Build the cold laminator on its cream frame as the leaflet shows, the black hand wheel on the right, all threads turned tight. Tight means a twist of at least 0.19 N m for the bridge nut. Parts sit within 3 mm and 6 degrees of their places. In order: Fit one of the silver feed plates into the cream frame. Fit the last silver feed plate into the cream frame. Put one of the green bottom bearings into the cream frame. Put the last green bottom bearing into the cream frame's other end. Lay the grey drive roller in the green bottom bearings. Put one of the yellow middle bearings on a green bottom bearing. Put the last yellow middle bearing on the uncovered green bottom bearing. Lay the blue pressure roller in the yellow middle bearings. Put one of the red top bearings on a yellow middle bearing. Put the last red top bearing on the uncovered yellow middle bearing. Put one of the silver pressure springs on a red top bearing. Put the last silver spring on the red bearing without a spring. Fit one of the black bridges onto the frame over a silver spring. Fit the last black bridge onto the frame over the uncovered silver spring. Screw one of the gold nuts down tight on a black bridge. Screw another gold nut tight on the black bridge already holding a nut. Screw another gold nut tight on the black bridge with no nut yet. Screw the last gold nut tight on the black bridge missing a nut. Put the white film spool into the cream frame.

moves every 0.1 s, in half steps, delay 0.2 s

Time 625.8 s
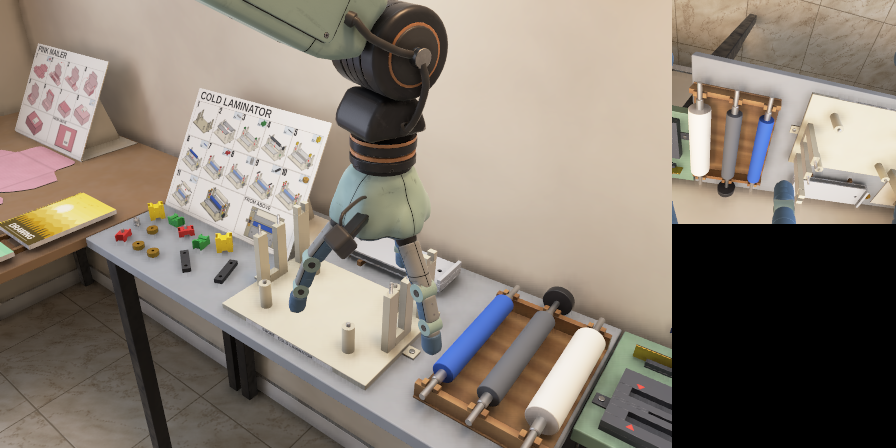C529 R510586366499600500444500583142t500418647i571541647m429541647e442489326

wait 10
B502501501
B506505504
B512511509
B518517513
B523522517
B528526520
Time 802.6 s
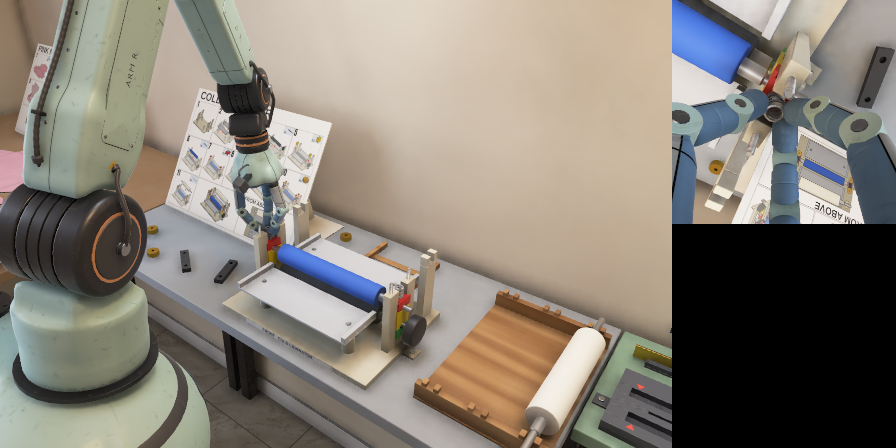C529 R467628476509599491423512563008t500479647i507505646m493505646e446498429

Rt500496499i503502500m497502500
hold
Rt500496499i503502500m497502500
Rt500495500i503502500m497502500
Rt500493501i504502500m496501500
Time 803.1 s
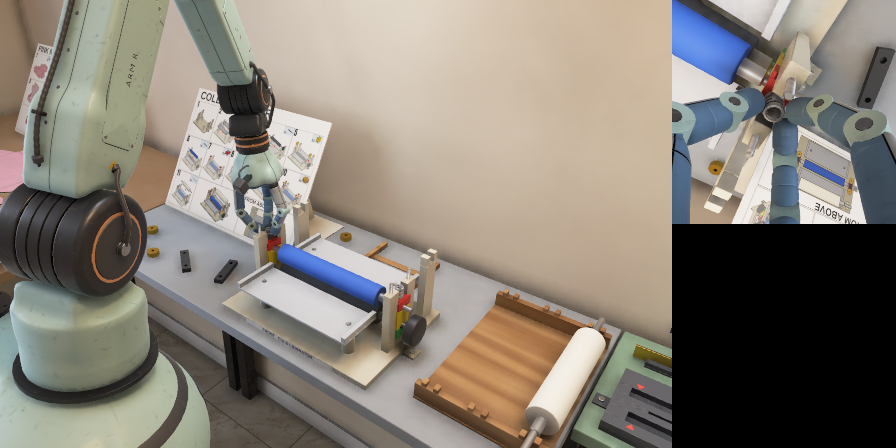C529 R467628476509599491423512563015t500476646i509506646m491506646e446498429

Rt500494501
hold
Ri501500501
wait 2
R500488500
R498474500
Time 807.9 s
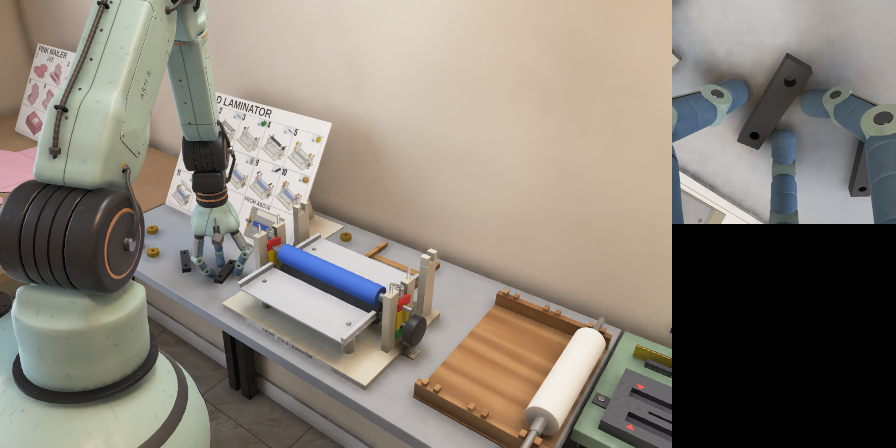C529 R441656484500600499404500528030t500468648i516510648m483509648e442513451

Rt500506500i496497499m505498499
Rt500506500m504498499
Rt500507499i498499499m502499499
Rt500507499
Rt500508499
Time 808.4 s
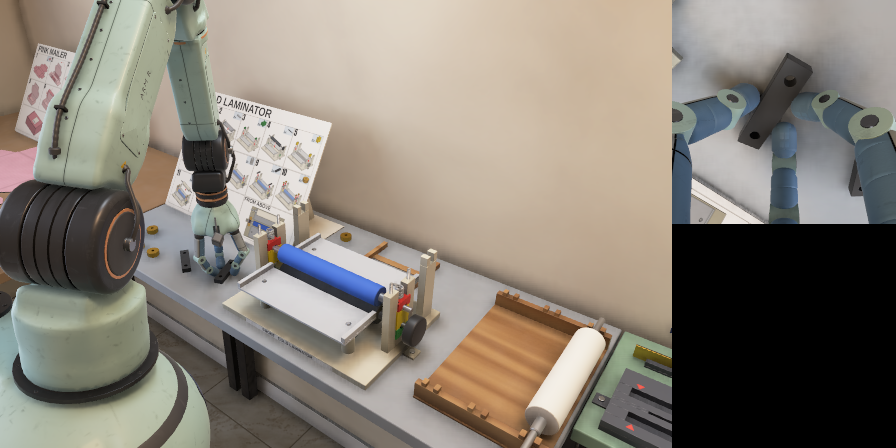C529 R442656484500600499404500528019t500474648i512507647m488507647e442513451

Rt500509498m500499500
Rt500510497i500498499m499498499
Rt500512495i500496498m499496499
Rt500513494i500494498m500494498
Rm501493498
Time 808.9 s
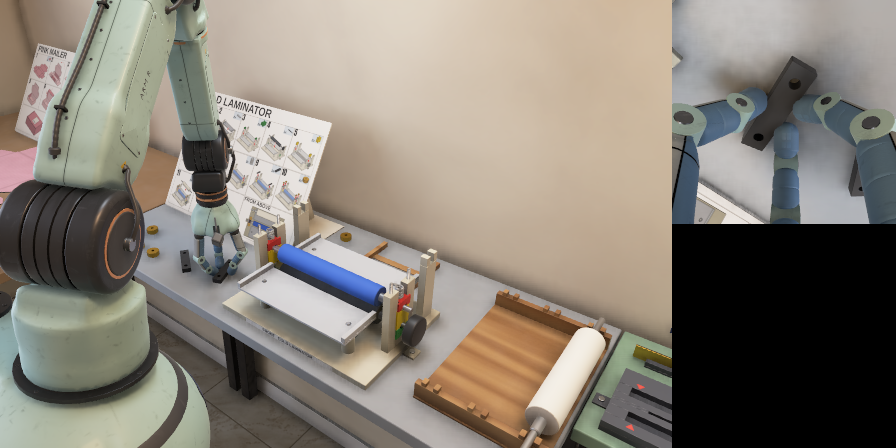C529 R441656484500600499404500527017t500480648i512509646m488509647e442513451

Ri498493498m502492498
R500494500
R500482500
R500464500
R500446500
R502426498
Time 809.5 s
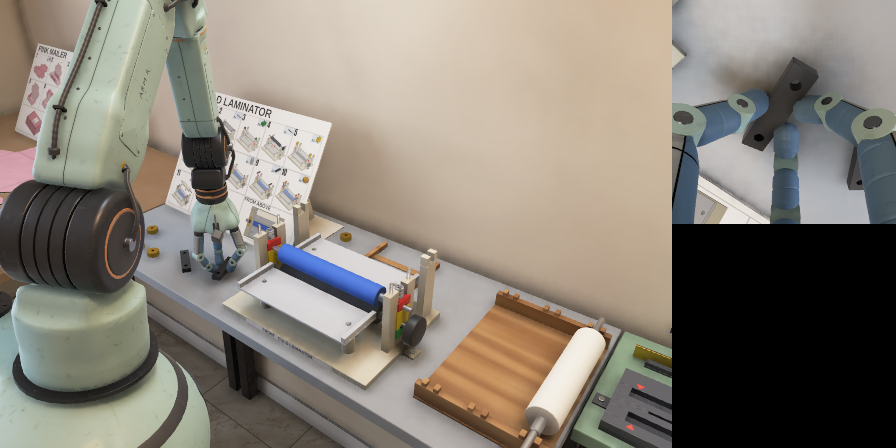C529 R442652484500600499404500528017t500480648i512509646m488509647e441510448

R506408496
R515400489500502500500
R531404480500506500500
R548412469498508500500
R564420460498508500500
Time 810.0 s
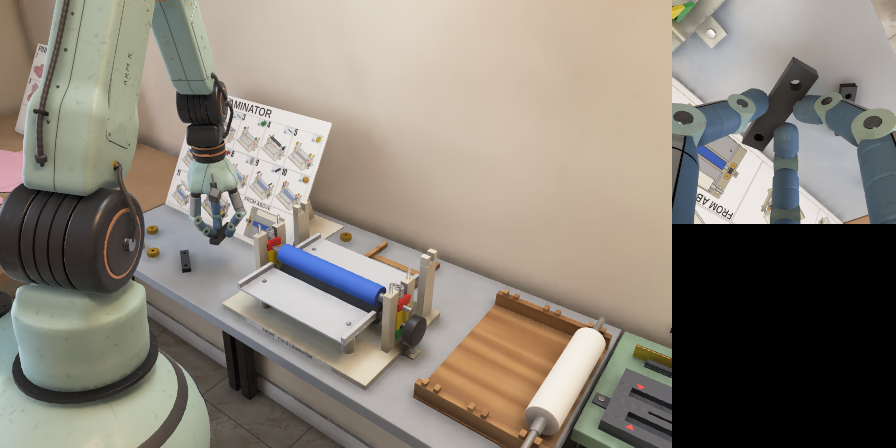C529 R445628481500600500404500529017t500480648i512509646m488509647e440496429

R575434451500510500500
R585446445500512500500
R592458440498512500500
R596470438498514500500
R600480436498514498500
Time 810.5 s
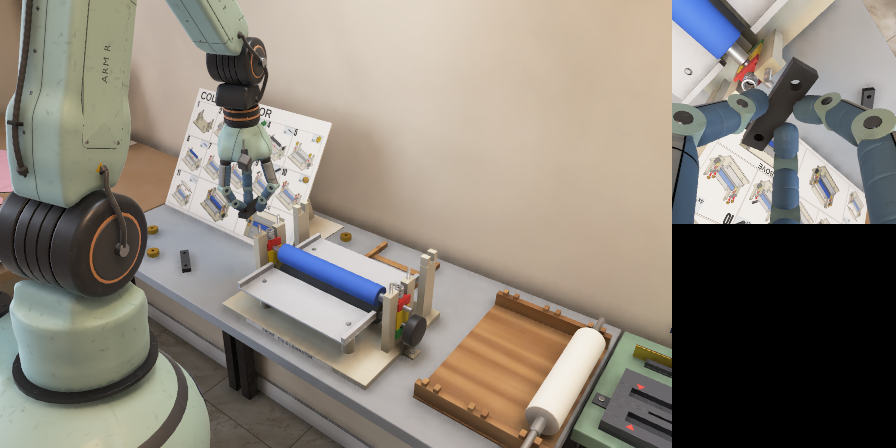C529 R466611468499600500408499539017t500480648i512509646m488509647e441489409

R600488436498514498500
R600494434498514498500
R602500433498514498500
R600508434498514498500
R602514433498514498500
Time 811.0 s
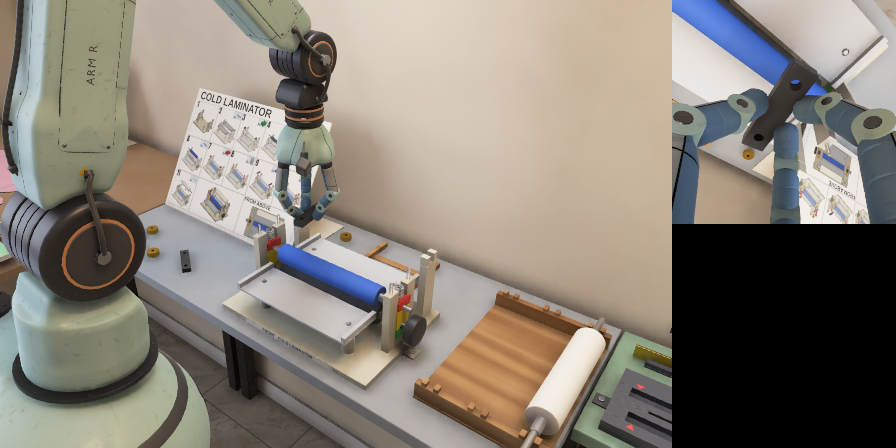C529 R493607450498600500414499551017t500480648i512509646m488509647e445489405

R598520436498514498500
R592524440498514498500
R579528449500512498500
R564532460500508498500
R544532473498506498500
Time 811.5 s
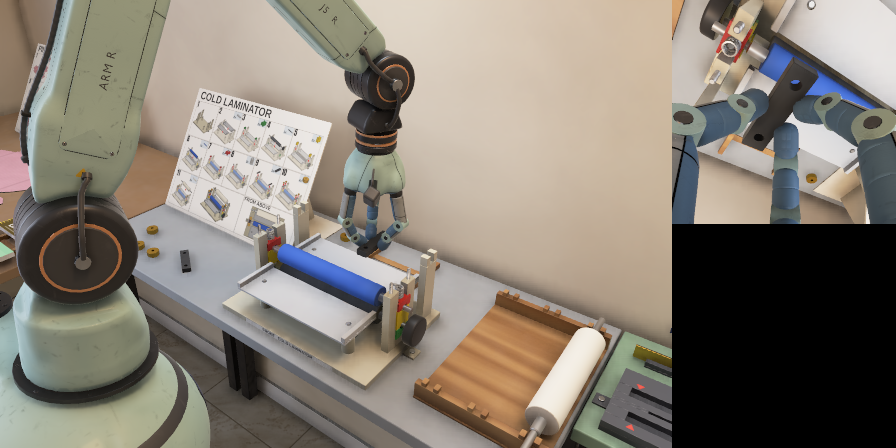C529 R517612434498600500421498561017t500480648i512509646m488509647e458493407

R523526485
R510518493
hold
R500502500500500498500
hold
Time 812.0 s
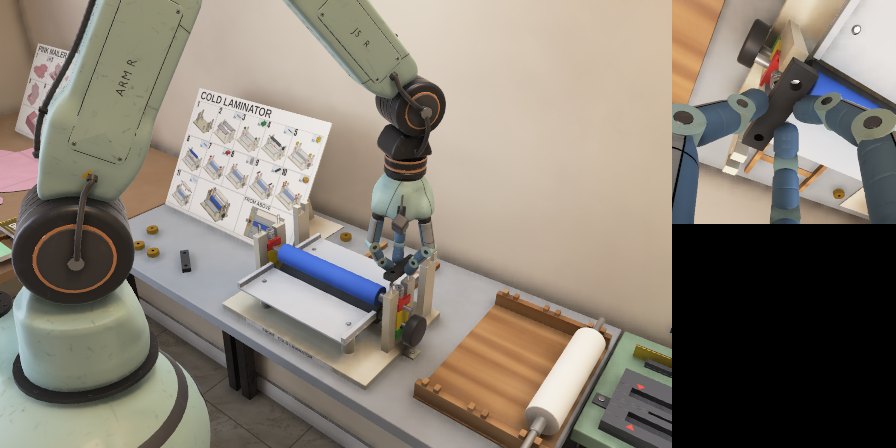C529 R524618430499600500422499563017t500480648i512509646m488509647e465496408

hold
R500502500
R498506498502498502500
R498508498504498504500
hold
R500504500
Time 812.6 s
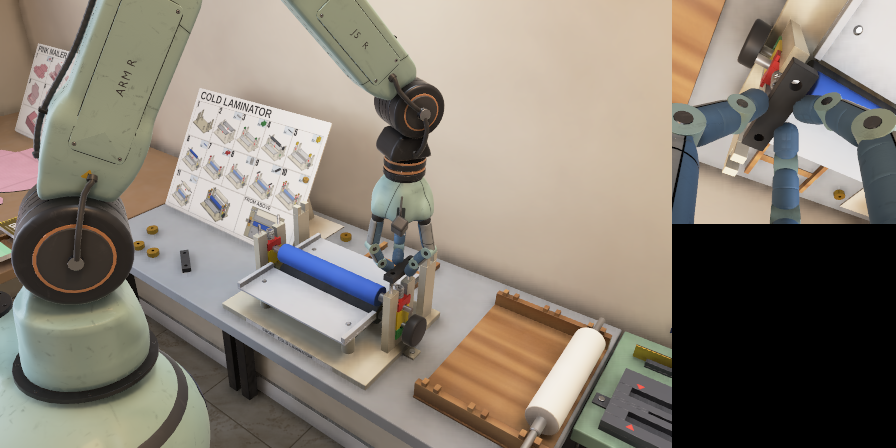C529 R523619430499600501422498562017t500480648i512509646m488509647e465496408

R500508500
R500510500
R500510500
R500510500
R500510500
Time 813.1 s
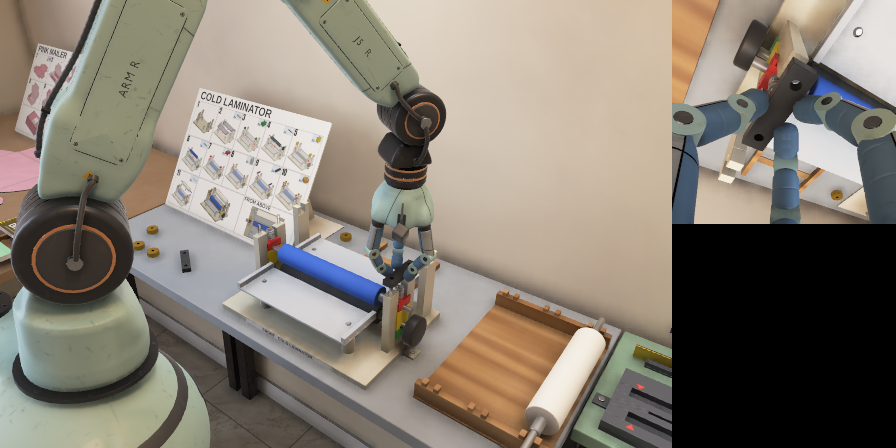C529 R523621430498600501422497562017t500480648i512509646m488509647e467497408

R500510500
R500510500
R500510500
R500510500
R500508500
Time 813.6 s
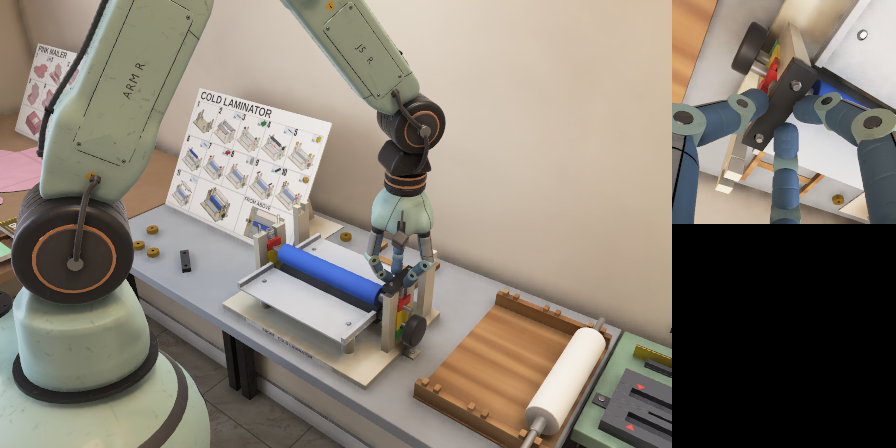C529 R523624430498600501422497562017t500480648i512509646m488509647e469498409

hold
hold
hold
Rt500496499i503502500m497502500
hold
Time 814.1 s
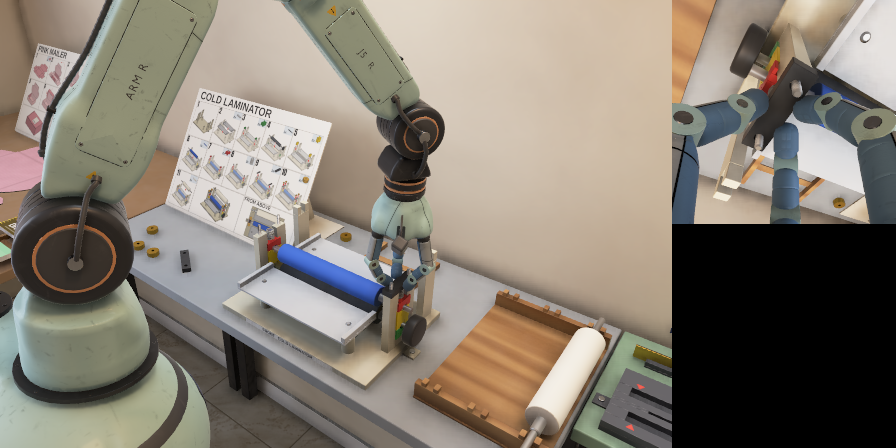C529 R523625430498600501422497562017t500480648i512509646m488509647e469498409

Rt500496499
Rt500496499i503501500m497501500
Rt500494500i504501500m496501500
Rt500493500i503500500
Rt500492500m498500500
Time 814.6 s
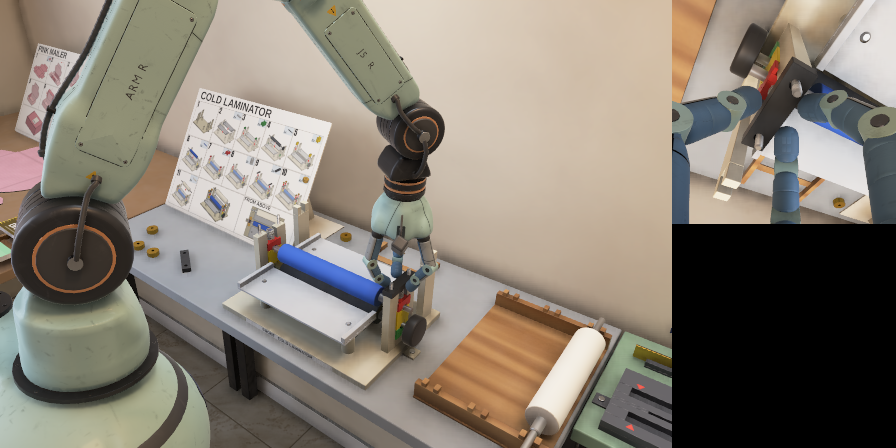C529 R523625430498600501422497562027t500473646i516511646m484511647e469498409

Rt500494500i501499500
hold
hold
hold
R500488500
R498474502500498500500
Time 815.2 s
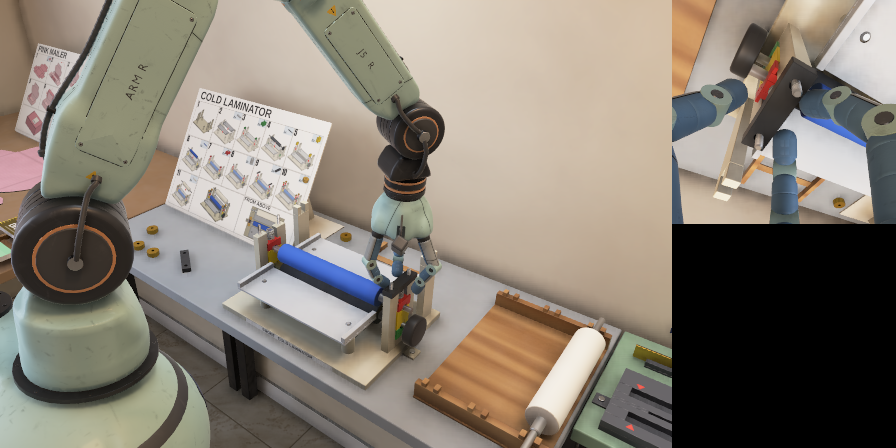C529 R523625430498600501422497562035t500465646i518511646m482511647e469498409

R490458507500496500500
R479448513500494500500
R459446525500490500500
R440452536500486500500
R419462547500480500500
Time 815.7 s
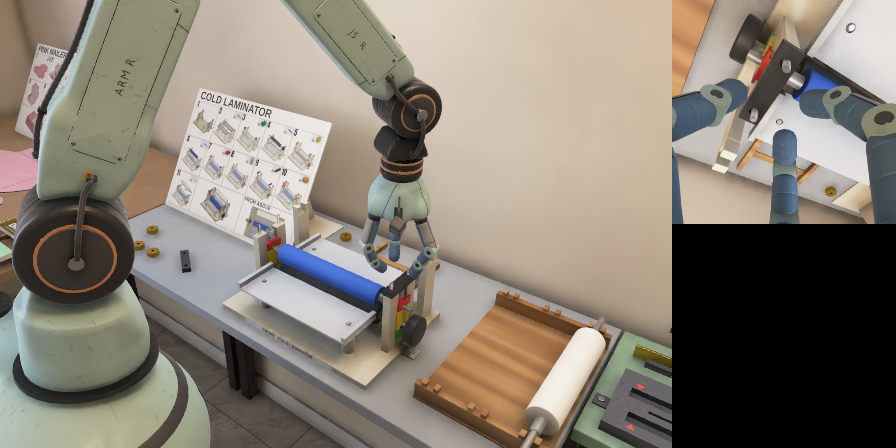C529 R520615432498600501420498560035t500464646i518510646m482511647e460493407

R407474556500476500500
R400486560500474500500
R398494561500472502500
R398502561500472502500
R398508563500474502500
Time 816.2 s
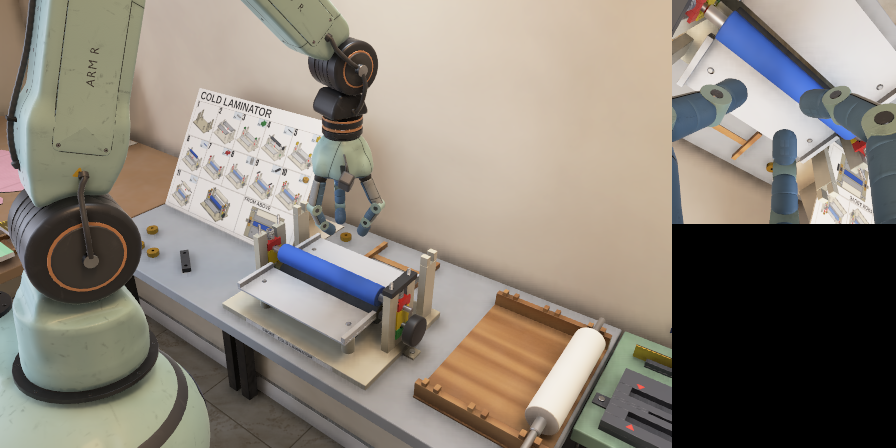C529 R493607448499600500408499539035t500464646i518510646m482511647e444488404

R396514565502474502500
R398518561502474502500
R398524561500472500500
R398528563500472500500
R400532562500474502500
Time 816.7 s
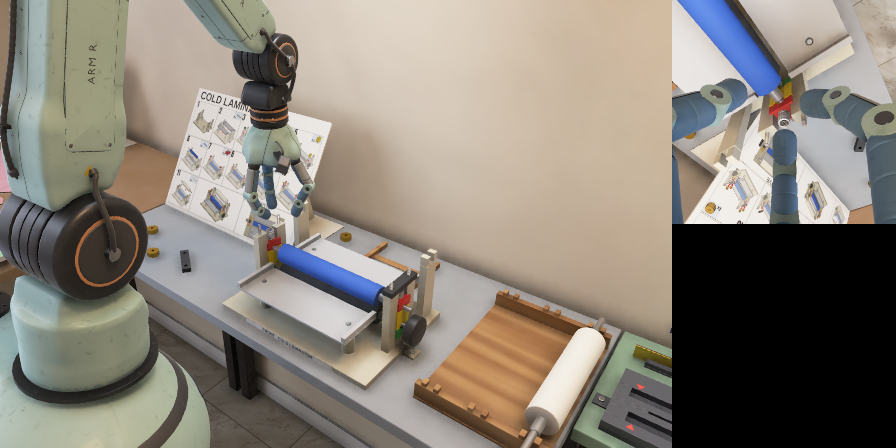C529 R468610462500600500401500517035t500464646i518510646m482511647e440488407

R400538560500474502500
R403542558502476502500
R402548560502476502500
R405556558500476502500
R411564554500476502500
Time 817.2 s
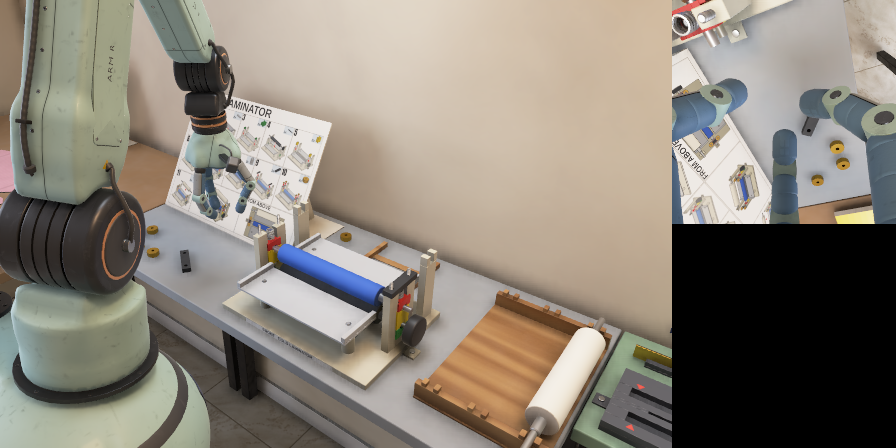C529 R441620478500600499400500492035t500464646i518510646m482511647e437493423

R421572549502478502500
R434576540502484502500
R458572527500490502500
R477566515500494502500
R488548507
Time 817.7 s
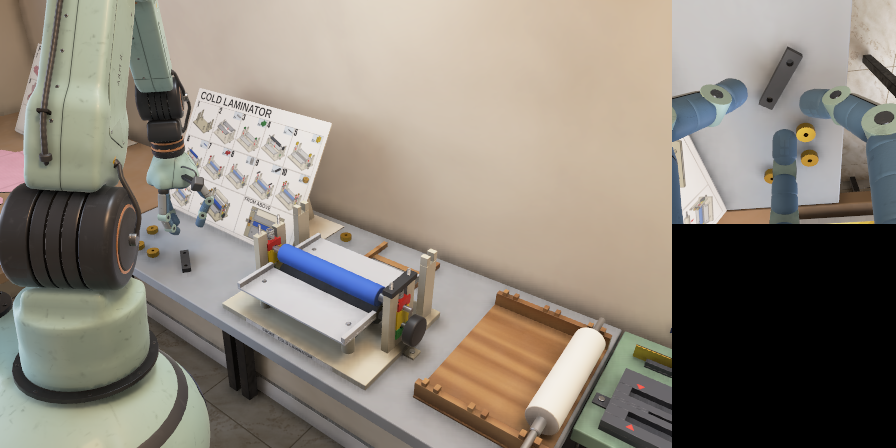C529 R420638491500600499404500474035t500464646i518510646m482511647e429505444

R496532500
R500516500502500500500
hold
hold
hold
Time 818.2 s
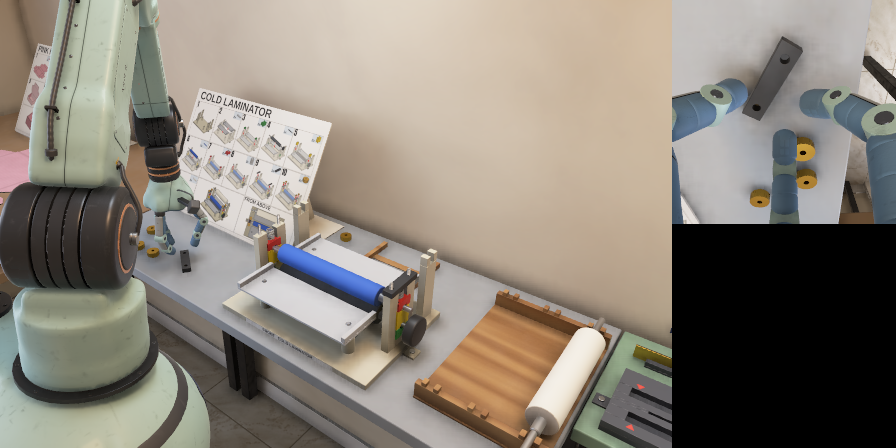C529 R418647492500600499404500472035t500464646i518510646m482511647e428510449

R502510500
R502520500
R502530502
R502534502
R500530500
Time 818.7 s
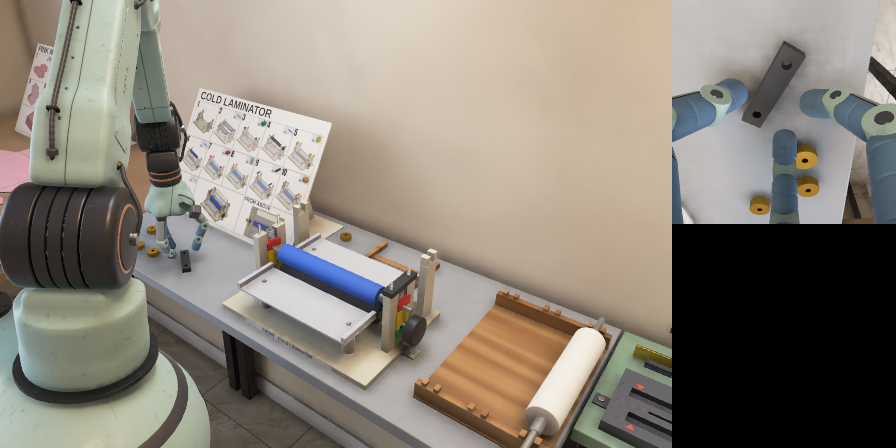C529 R419652492500600499404500472035t500464646i518510646m482511647e428512452

R500520500
R500512500500498500500
hold
hold
hold
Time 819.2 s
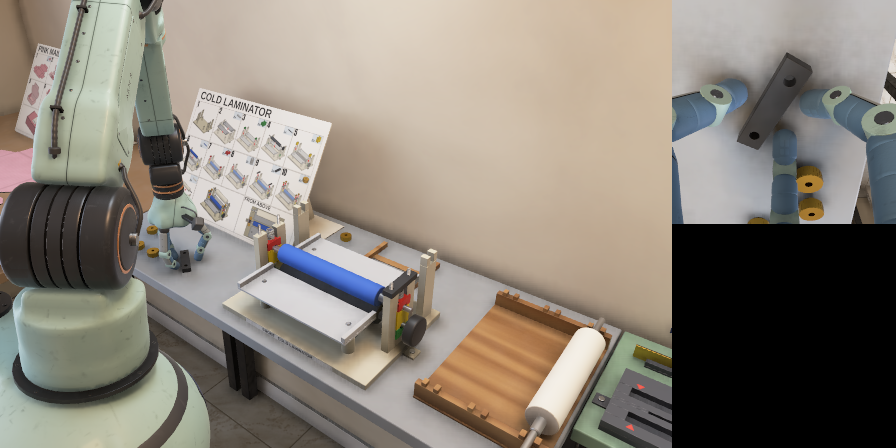C529 R419656492500600499404500471035t500464646i518510646m482511647e428516455

Rt500503502i497498501m503498501
hold
Rt500503502
Rt500505501i496498499m504497499
Rt500505501m504497499
Rt500506500
Rt500508499
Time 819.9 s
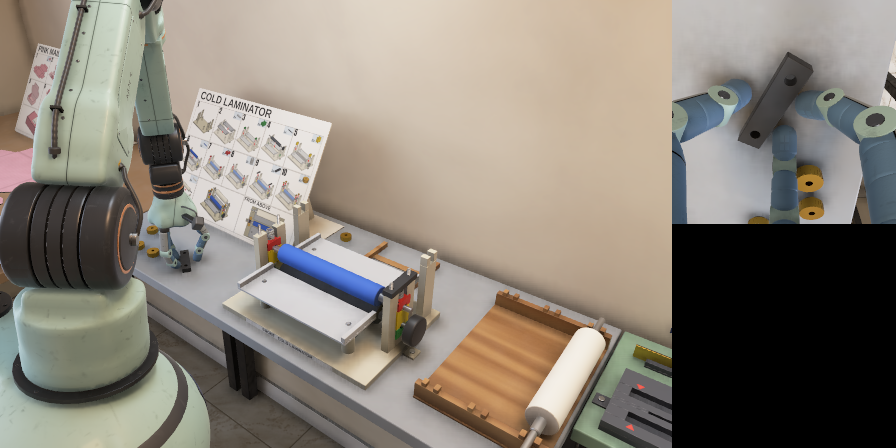C529 R419656492500600499404500471026t500469649i514508647m486508647e428515455

Ri499499500
hold
Rt500504500
Rt500505499i499499500
Ri499498500m500499499
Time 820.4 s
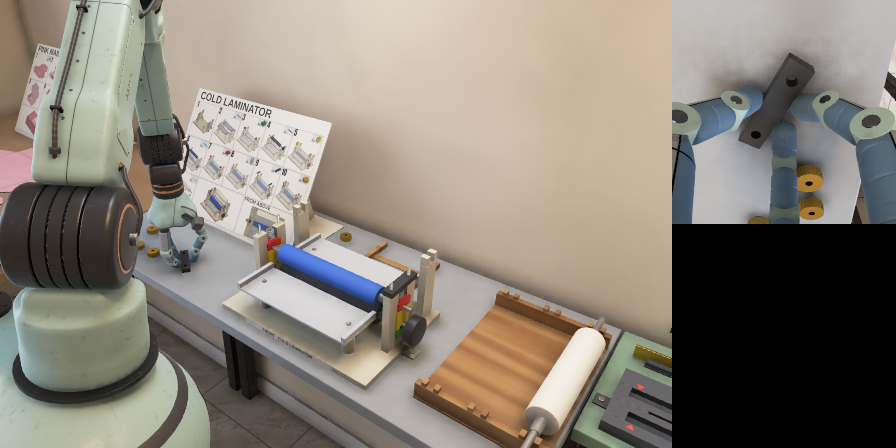C529 R419656492500600499404500471018t500476649i512508647m488507647e428515455

Rt500504499i498498500
R500500500i498497499m499498499
R500498500
R500488500t500504499i499496498m500497500
R502472498500502500500
R512452495500508500500
R524436493500514500500
R545422483500526500500
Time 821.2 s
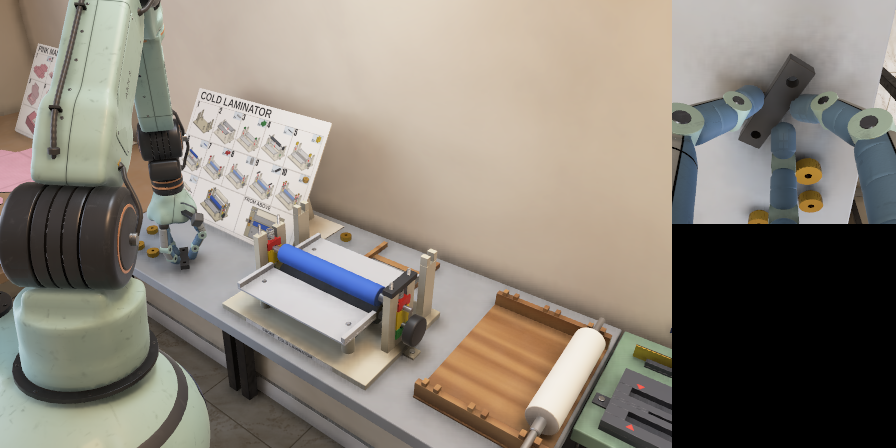C529 R420650492500600499404500474018t500476649i511507646m488507647e429511451

R565414478500536500500
R580414473498546500500
R588422468498552500500
R596428466498556498500
R600434466498558498500
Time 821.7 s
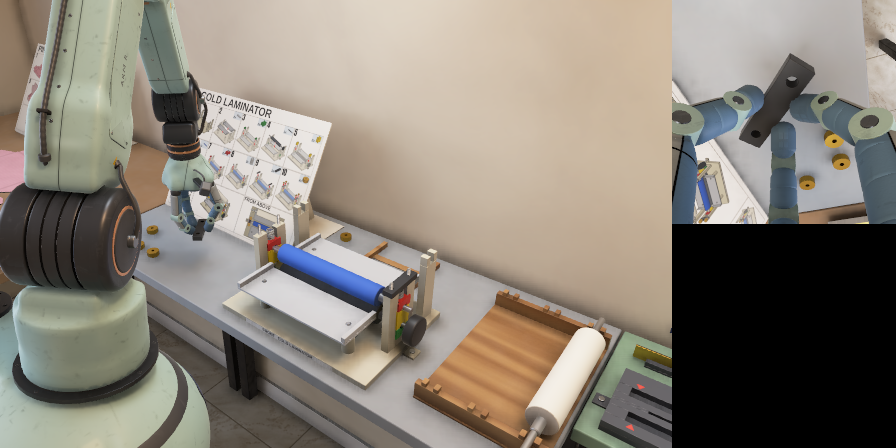C529 R435630487499600500400499504018t500476649i511507646m488506647e437497431

R596448468500556498500
R590462470500552498500
R575480475498542500500
R557494480498532500500
R533508488500520498500
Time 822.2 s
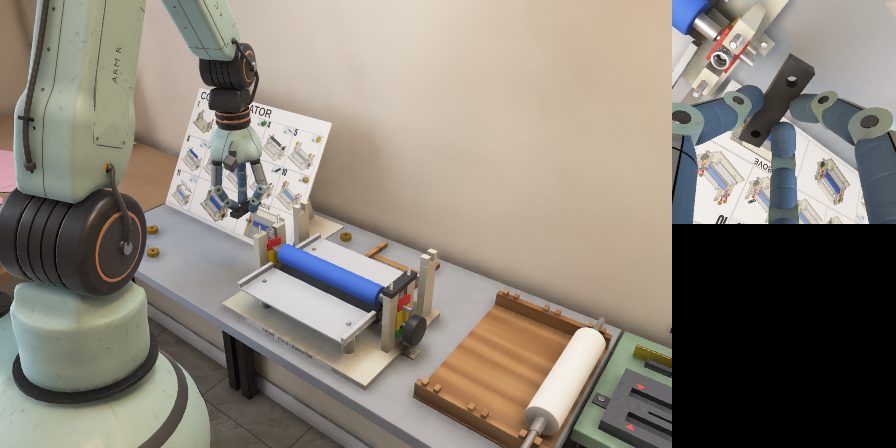C529 R460615478500600500415500553018t500476649i511507646m488506647e443492418

R516516495500510498500
R506512498
hold
hold
hold
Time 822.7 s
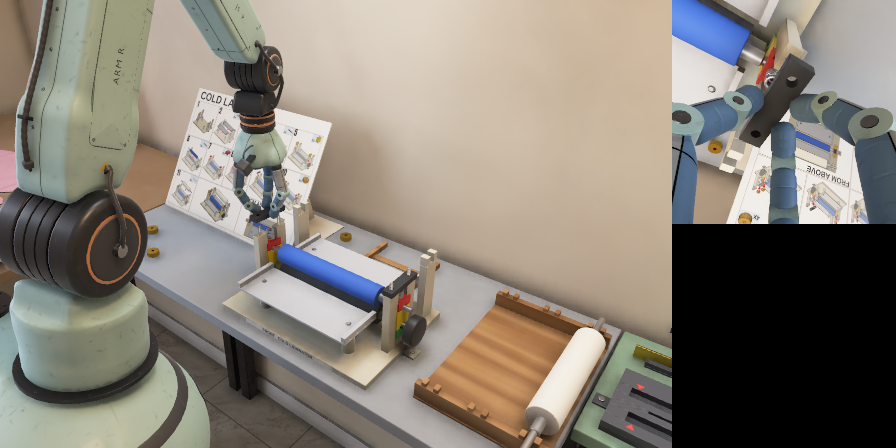C529 R467617476500600499423500563018t500476649i511507646m488506647e445493419

R500502500500500496500
R500508500500498492500
R498510500501498490500
R498506500
R500504500
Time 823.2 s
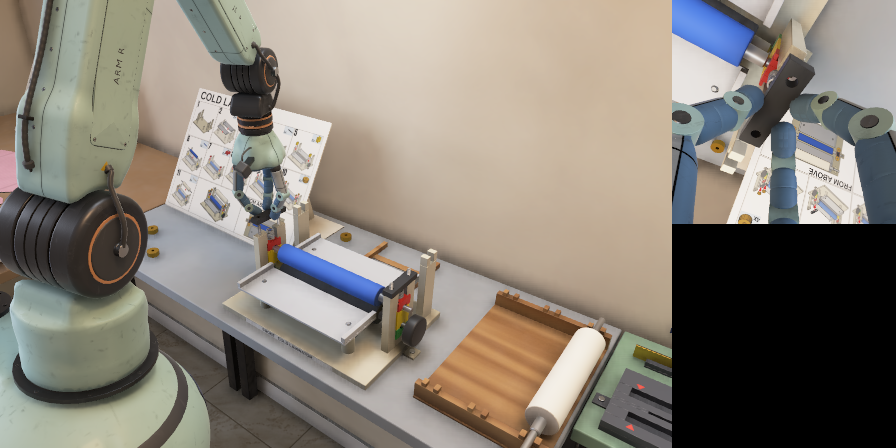C529 R467619476504600500422504563018t500476649i511507646m488506647e444493420

R500506500
R500510500
R500510500
R500510500
R500510500
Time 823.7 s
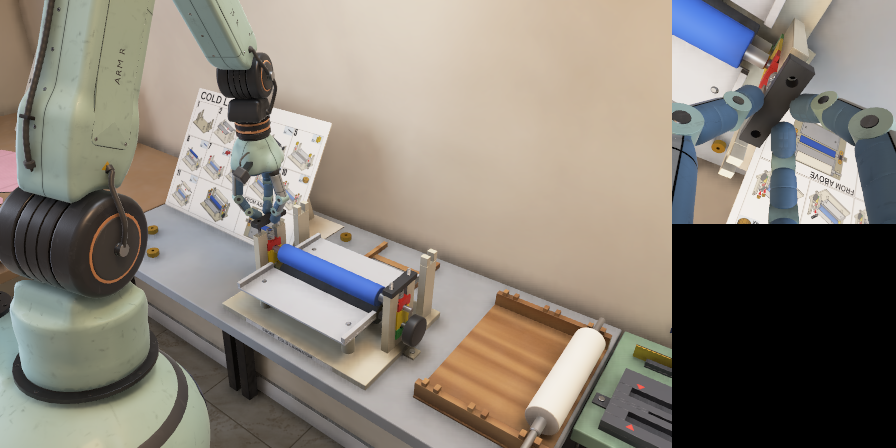C529 R467621476505600500422504563018t500476649i511507646m488506647e444493421

R500510500
R500510500
R500510500
R500510500
R500510500
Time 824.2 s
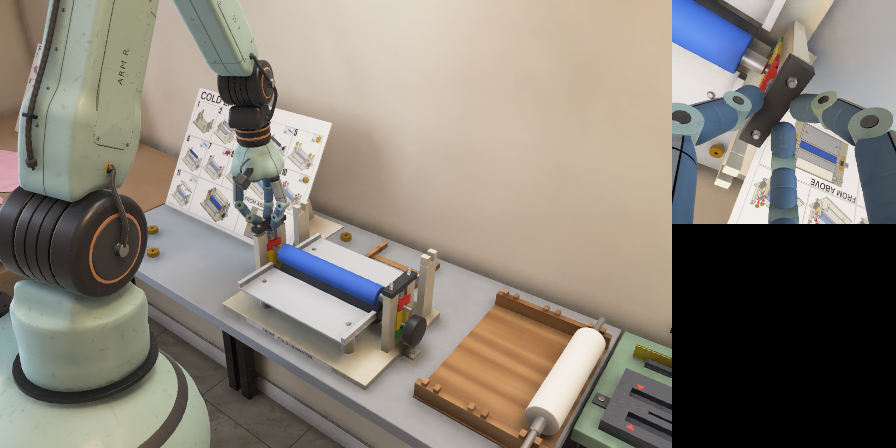C529 R467624476505600500422504563018t500476649i511507646m488506647e445494423

hold
hold
Rt500498500i503502500m497502500
Rt500496499
Ri503502500
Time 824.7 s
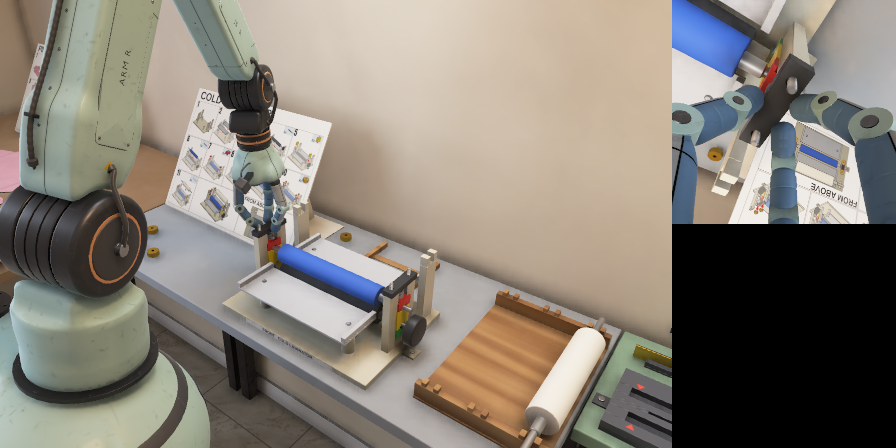C529 R467625476505600500422504563019t500475649i512507646m488507647e445495424

Rt500496499i503502500m497502500
Rt500496499i504502500m497502500
Rt500496499m497502500
Rt500495499
Rt500495499
